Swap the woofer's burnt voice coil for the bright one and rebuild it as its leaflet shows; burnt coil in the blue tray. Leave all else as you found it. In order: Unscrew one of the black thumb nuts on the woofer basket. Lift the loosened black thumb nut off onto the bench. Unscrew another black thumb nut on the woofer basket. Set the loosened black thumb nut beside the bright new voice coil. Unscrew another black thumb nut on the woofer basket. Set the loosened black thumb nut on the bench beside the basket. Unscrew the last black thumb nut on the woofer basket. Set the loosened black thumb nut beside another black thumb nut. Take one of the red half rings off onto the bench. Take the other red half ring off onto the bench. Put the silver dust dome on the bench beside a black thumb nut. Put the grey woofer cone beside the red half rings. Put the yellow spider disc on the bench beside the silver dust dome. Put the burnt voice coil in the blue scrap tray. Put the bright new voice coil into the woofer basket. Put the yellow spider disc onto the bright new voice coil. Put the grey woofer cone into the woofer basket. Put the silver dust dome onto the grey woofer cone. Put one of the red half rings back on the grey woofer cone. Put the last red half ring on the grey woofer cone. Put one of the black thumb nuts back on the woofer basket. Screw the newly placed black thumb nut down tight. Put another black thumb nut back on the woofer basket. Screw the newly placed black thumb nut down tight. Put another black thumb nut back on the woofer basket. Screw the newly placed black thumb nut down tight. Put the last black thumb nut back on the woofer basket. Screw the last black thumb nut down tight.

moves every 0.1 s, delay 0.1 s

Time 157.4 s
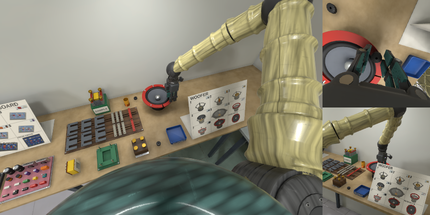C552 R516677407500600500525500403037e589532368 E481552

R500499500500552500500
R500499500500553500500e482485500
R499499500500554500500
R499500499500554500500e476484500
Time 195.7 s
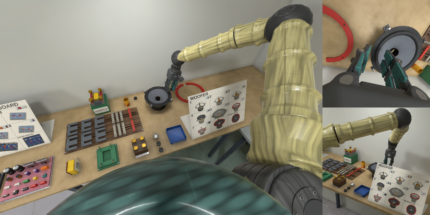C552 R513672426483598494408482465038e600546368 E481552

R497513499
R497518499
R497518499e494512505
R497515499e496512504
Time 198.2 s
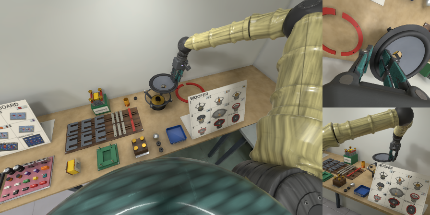C552 R527655433483598494408482465028e611541361 E481552

R545514522e515514495
R545516522e512516497
R544517521e511517497
R544516522e509517498
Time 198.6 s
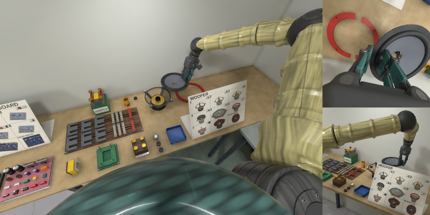C552 R547662443483598493408482465028e617548359 E481552

R544516522e507516499
R544517521e505516500
R542521520e502519502
R540526519e500523503
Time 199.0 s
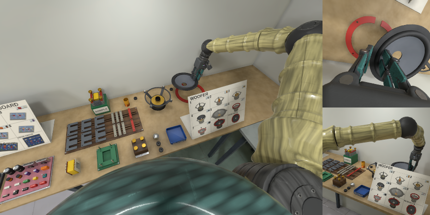C552 R564669452483598493408482465028e619554359 E481552

R533533516e495524506
R526539513501500499500e491526508
R516543508e489528509
R507542503
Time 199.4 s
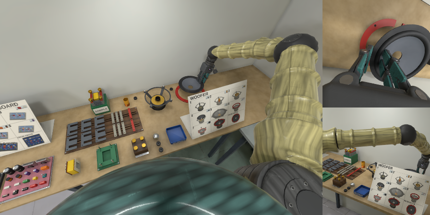C552 R578684458483598493408482465028e617565361 E481552

R501532500
R498520499
R498509499
R499504499
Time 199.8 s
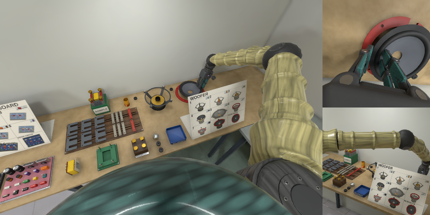C552 R579697459484598494408483465028e613574364 E481552

hold
hold
R499499499500500500510
hold
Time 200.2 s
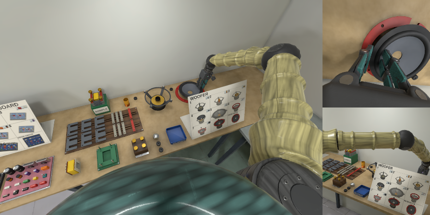C552 R579698459483598494408482465029e612575364 E481552

hold
hold
R499498500
R499489500
R497478498e508487495
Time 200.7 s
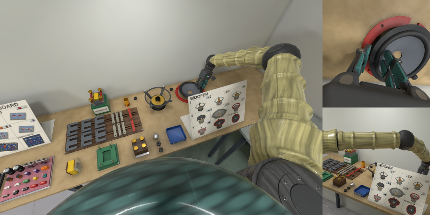C552 R579698459483598494408482465039e612575364 E481552

R489466494e511480494
R479460490500500499503e509473494
R467463485500500498500e505471495
R459471481501500497503
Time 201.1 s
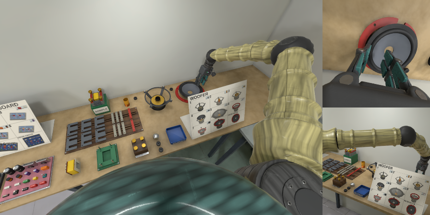C552 R574685457484599495408483465040e616566362 E481552

R454480479501500497500
R451485478500500497500
R451489477500500498500e484482507
R450490477501499498505e484483506
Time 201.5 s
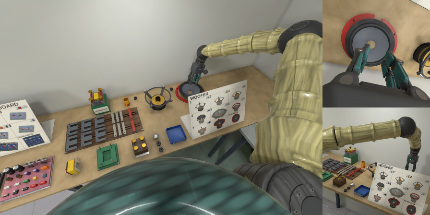C552 R555675448488599496407488465043e614554362 E481552

R451490477501499498500e481483507
R451489477500500498500e477482508
R450490477500500497500e474484509
R450489477501500497504e472484509
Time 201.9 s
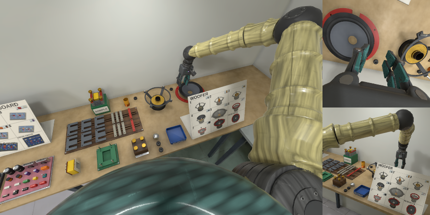C552 R531670436493600497407492464048e602544366 E481552

R450490477501500498500e470482508
R451490477500500498500e466484509
R451491477500500497500e465485508
R452495478501500497503e463488508
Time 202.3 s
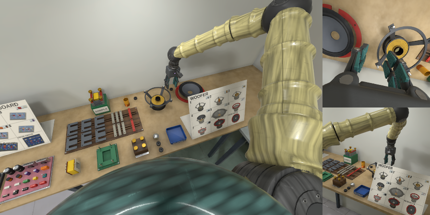C552 R512666427496600499407496464052e592538369 E481552

R458502480501500498500e465493508
R466508484e470498507
R479513490500500500500e479504506
R490515495e489508505
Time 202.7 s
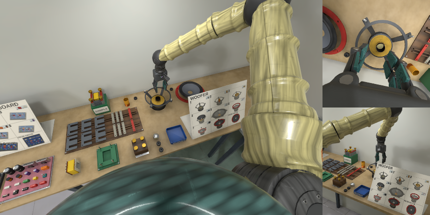C552 R494667419500600500407500464055e577534372 E481552

R497510498
hold
hold
hold
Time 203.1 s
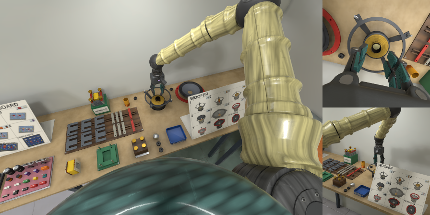C552 R491671417500600500407500464055e573537373 E481552

R499508500
R499518500
R500528500e492517506
R500532500e492522507
